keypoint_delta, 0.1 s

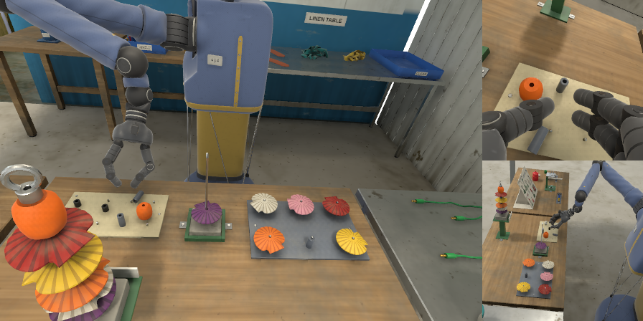R -286 546 591, -2 71 -70, -96 -22 -19, 22, tips 0 -22 175, 15 23 177, -15 23 177. Base. Camera 655, 5 60 80, 100 -9 0

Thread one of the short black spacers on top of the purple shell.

R460506498483504499475498504t500496501i500501501m500501501 B500500500
